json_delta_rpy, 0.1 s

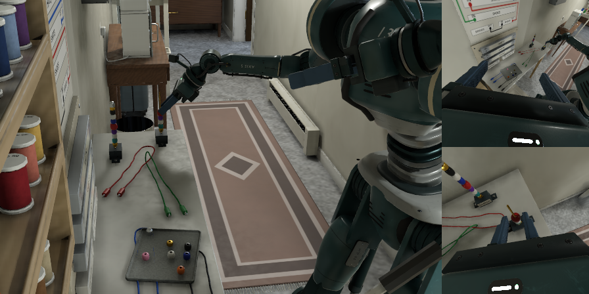R 390 -646 109, 65 -23 -73, -34 -94 -1, 30. L 339 227 485, 46 -77 -43, -88 -48 -9, 110. Base. Camera 701 879 719, -28 -86 -43, -95 30 2

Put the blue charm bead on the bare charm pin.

{"right": {"position": {"x": -8.2, "y": 10.9, "z": 4.4}, "rotation": {"roll": 0.0, "pitch": 0.0, "yaw": 1.5}, "grip": 0.23}}
